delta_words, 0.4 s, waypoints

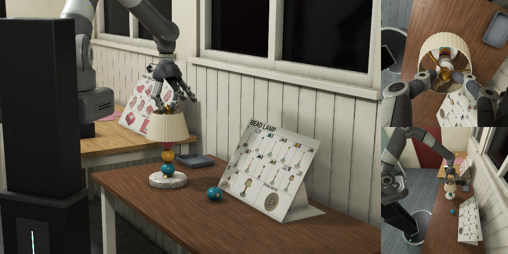R -93 432 2230, 0 100 0, 68 0 73, 31, tips 0 -28 176, 30 124 157, 0 26 178, -30 125 157. Base. Camera 749, 0 23 97, 100 0 0

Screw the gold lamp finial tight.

R right 1 away 1 ccw 50 open 1t500500500i500500500m500500500r500500501 B500500500
